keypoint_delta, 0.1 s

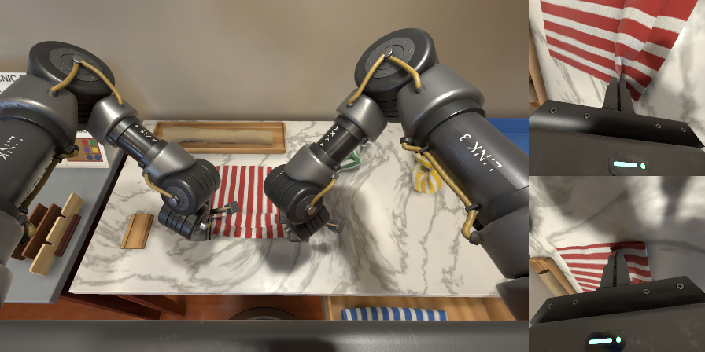R 80 613 295, 1 91 42, -2 42 -91, 2. L -153 613 299, 1 91 42, -1 42 -91, 2. Base. Head 0 54. Camera 1463, 0 81 58, 100 0 0

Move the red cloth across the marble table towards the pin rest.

R500500500500502495500498503 L500499501500499503500503495 B500500500 E501500
